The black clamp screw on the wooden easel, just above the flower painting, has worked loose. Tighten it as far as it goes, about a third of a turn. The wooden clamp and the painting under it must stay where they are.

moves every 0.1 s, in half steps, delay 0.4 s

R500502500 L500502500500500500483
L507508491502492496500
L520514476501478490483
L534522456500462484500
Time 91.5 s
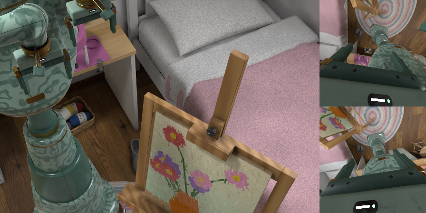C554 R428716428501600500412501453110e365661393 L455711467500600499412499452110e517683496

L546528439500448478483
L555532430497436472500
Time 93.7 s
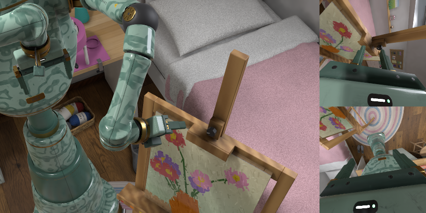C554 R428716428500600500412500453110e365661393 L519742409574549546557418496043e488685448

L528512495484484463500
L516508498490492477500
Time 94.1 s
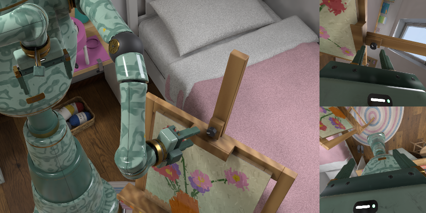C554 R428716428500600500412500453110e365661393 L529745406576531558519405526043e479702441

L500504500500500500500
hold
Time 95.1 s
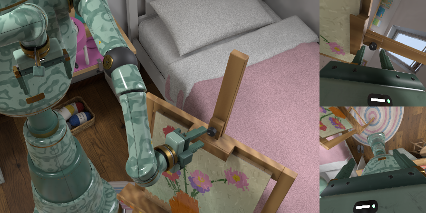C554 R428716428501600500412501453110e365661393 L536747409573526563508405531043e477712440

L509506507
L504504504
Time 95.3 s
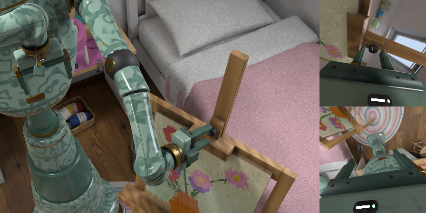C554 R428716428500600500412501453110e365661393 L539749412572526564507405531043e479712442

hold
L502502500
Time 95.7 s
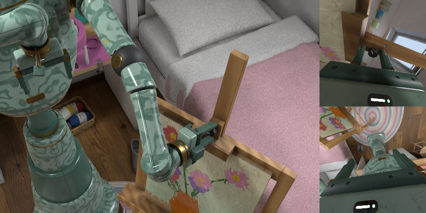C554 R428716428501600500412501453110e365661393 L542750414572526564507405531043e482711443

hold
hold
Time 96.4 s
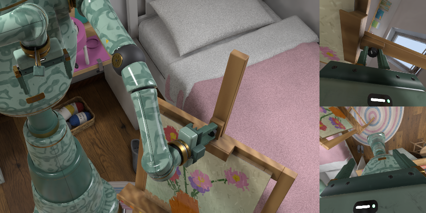C554 R428716428501600500412501453110e365661393 L542749414572526564507405531028e482711443

L498506498575526569500
L498504498579528569500
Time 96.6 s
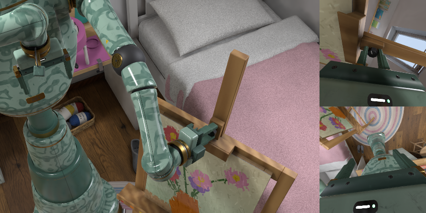C554 R428716428500600500412501453110e365661393 L542749414572527565522404515028e482711443

L498504498579530569500
L498504498579530571500
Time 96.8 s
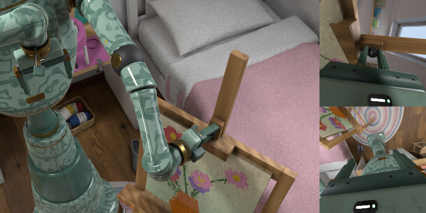C554 R428716428500600500412500453110e365661393 L542749414571527565539408495028e482710443

L498504496581532568500
L498504496581534568500
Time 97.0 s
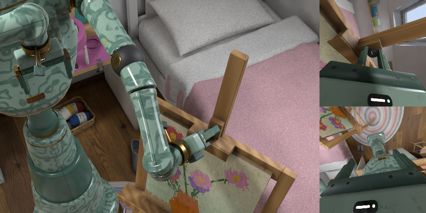C554 R428716428500600500412500453110e365661393 L542749414570528565563433460028e481711443

L498504498571532563500
L498504498555526551500
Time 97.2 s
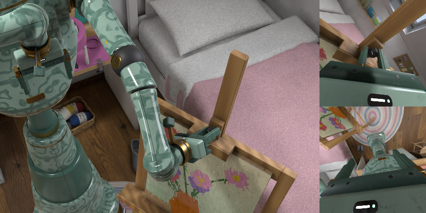C554 R428716428500600500412500453110e365661393 L542749414570528566571457444028e481711443

L498504498542522538500
L498504498533518529500
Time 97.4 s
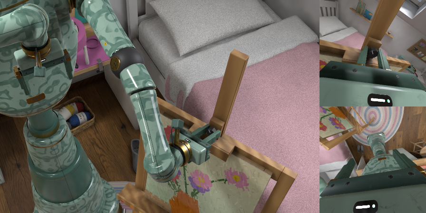C554 R428716428500600500412500453110e365661393 L542749414570527566568503427029e480712442

L498504498520512520500
hold
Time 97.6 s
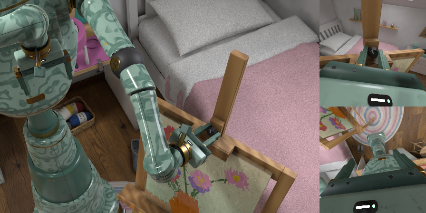C554 R428716428500600500412501453110e365661393 L542749414570527566563522425029e481712442

L500504500
L500504500504504504500
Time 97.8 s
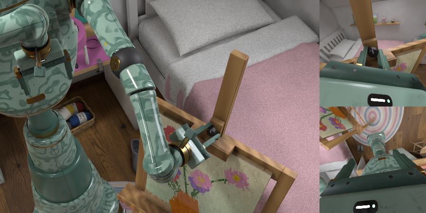C554 R428716428500600500412500453110e365661393 L542749414571526566556538426029e481712442

hold
L500502500500500500500
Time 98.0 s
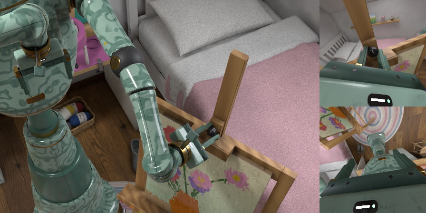C554 R428716428500600500412500453110e365661393 L542749414571527565553541426029e481711443

hold
hold
hold
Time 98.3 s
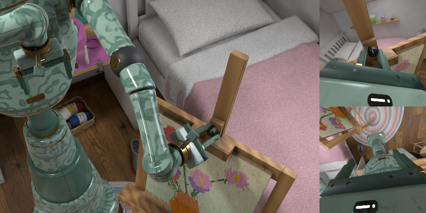C554 R428716428500600500412501453110e365661393 L542749414571526565553541426029e481711443

hold
L500502500500500500514
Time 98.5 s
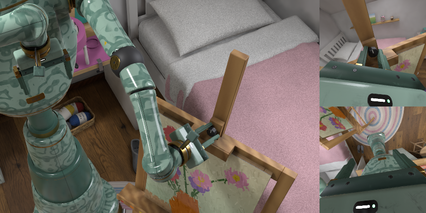C554 R428716428500600500412501453110e365661393 L542749414571526565553541426029e481712443

hold
hold
R498502504
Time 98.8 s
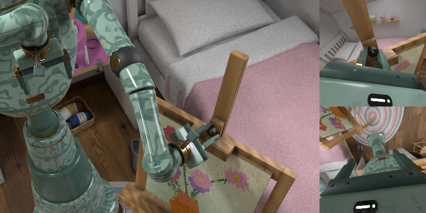C554 R428716428500600500412501453110e365661393 L542749414571526565553541426029e481712443

L494500497500502502500
L479494486502502502500
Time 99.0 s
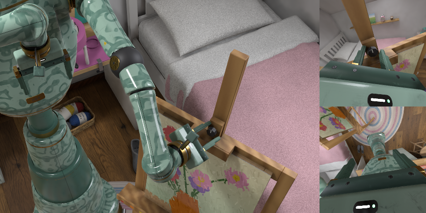C554 R428716428500600500412501453110e365661393 L542749414571526565553541426042e481712442

L459486476502502502500
L443480471
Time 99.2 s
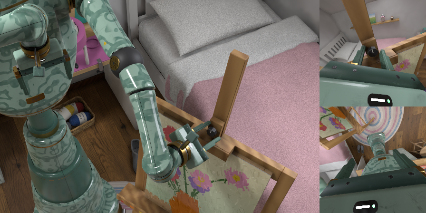C554 R428716428500600500412501453110e365661393 L542749414571526565553541426042e481712442

L433474476502500500540
L432474483502500500540
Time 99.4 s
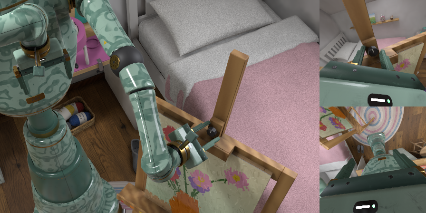C554 R428716428500600500412500453110e365661393 L540749413571527565552542426043e480711442

L439476488500500500540
L453482489500498500528
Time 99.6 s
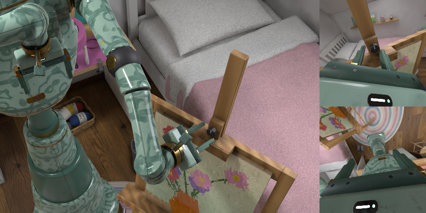C554 R428716428500600500412500453110e365661393 L534746410572527564551543425043e477709440

L469488491
L485496495
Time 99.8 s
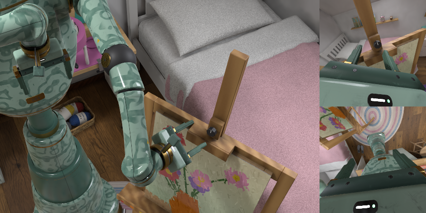C554 R428716428500600500412501453110e365661393 L526743407572526564551543426083e475705439

hold
hold
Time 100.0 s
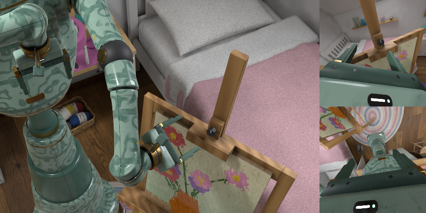C554 R428716428500600500412501453110e365661393 L521741406572526564551543426110e473702438

hold
hold
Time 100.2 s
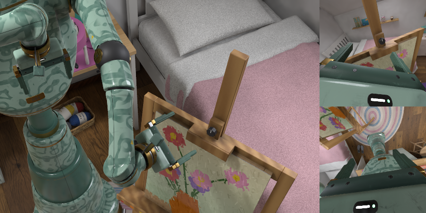C554 R428716428501600500412501453110e365661393 L519740406572526565551543426110e472702438

hold
hold
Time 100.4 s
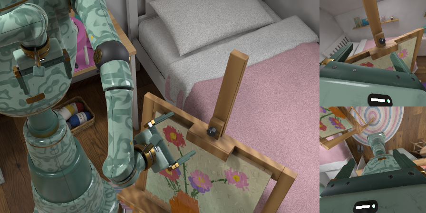C554 R428716428500600500412501453110e365661393 L519740406571526565551543426110e472702437

hold
L500504500
hold
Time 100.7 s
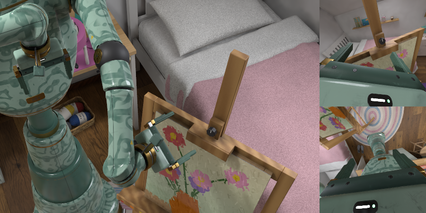C554 R428716428501600500412501453110e365661393 L519740406571526565551543426110e472702437

hold
hold
hold
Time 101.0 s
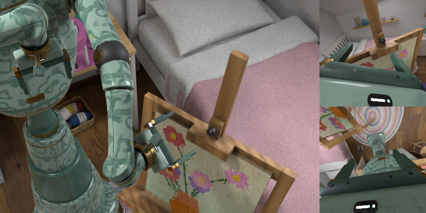C554 R428716428500600500412501453110e365661393 L519740406571526565551543426110e472702437

hold
hold
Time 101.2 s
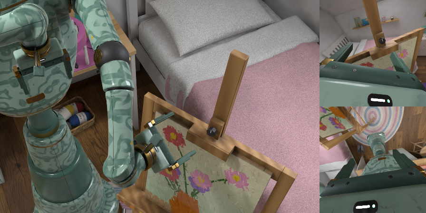C554 R428716428500600500412501453110e365661393 L519740406571526565551543426110e472702437

hold
hold
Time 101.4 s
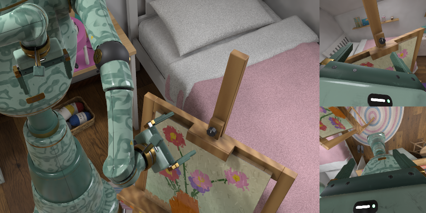C554 R428716428501600500412501453110e365661393 L519740406571526565551543426110e472702437

hold
hold
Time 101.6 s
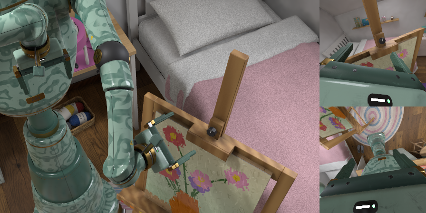C554 R428716428500600500412501453110e365661393 L519740406571526565551543426110e472702437

hold
hold
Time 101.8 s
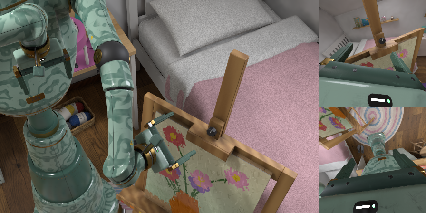C554 R428716428500600500412501453110e365661393 L519740406571526565551543426110e472702437

done
